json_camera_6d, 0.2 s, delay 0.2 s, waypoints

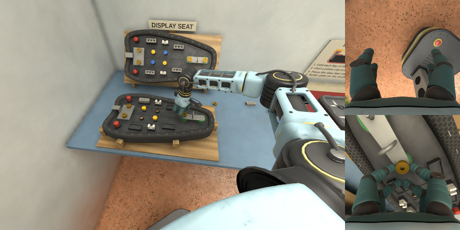R 47 -16 730, -6 60 80, -61 61 -51, 25, tips 18 -21 131, 19 21 131, -19 8 127, -19 -8 127. L -285 790 601, 0 64 77, 54 -64 54, 112, tips 19 66 131, 19 -66 131, -19 -66 131, -19 66 131. Base. Head -29 50. Camera 1453, 0 -64 -77
{"right": {"position": [0.047, -0.016, 0.730], "rotation": [0.791, 0.516, -0.329, -0.608, 0.609, -0.509], "gripper": 0.025, "thumb": [0.018, -0.021, 0.131], "index": [0.019, 0.021, 0.131], "middle": [-0.019, 0.008, 0.127], "ring": [-0.019, -0.008, 0.127]}, "left": {"position": [-0.285, 0.790, 0.601], "rotation": [-0.841, -0.414, 0.348, 0.541, -0.644, 0.541], "gripper": 0.112, "thumb": [0.019, 0.066, 0.131], "index": [0.019, -0.066, 0.131], "middle": [-0.019, -0.066, 0.131], "ring": [-0.019, 0.066, 0.131]}, "base": [0.000, 0.000, 0.000], "head": [-0.501, 0.872]}

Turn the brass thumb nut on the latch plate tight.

{"right": {"position": [0.042, -0.008, 0.723], "rotation": [0.995, 0.089, 0.039, -0.043, 0.764, -0.644], "gripper": 0.037, "thumb": [0.018, -0.027, 0.131], "index": [0.019, 0.028, 0.131], "middle": [-0.019, 0.021, 0.130], "ring": [-0.019, -0.021, 0.130]}, "left": {"position": [-0.286, 0.790, 0.601], "rotation": [-0.833, -0.424, 0.356, 0.553, -0.638, 0.535], "gripper": 0.112, "thumb": [0.019, 0.066, 0.131], "index": [0.019, -0.066, 0.131], "middle": [-0.019, -0.066, 0.131], "ring": [-0.019, 0.066, 0.131]}, "base": [0.000, 0.000, 0.000], "head": [-0.497, 0.872]}
